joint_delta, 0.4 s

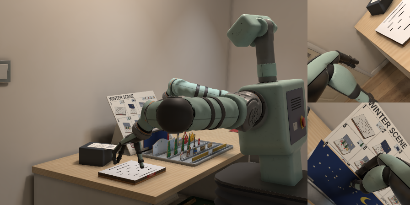R joints 65 57 -38 80 76 -81 56, 667 -303 156, 5 0 -100, 100 -2 5, 0, tips 13 34 104, 17 45 105, 3 46 105. L joints 19 94 -17 140 74 -74 86, 403 310 124, -1 0 -100, -100 0 1, 81, tips 13 10 103, 18 -89 104, 3 -90 105. Torso joints 214. Base. Camera -370 1470 508, 51 -85 -13, -86 -51 4

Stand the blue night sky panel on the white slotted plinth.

R507498498508503487515501t503512495i500491497m500497498 L499501501500500501500500
